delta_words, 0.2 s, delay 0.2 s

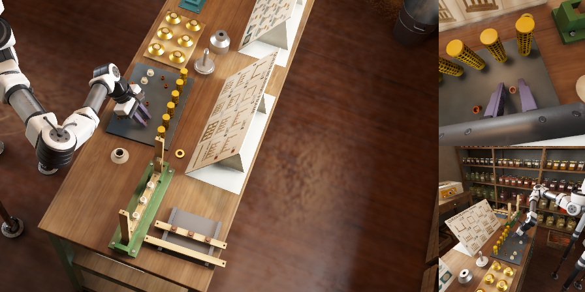R -68 1571 946, 54 82 -19, -34 0 -94, 24. Base. Camera 2404, 10 87 48, 99 -12 0

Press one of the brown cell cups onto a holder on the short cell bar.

R right 0 close 24 B500500500
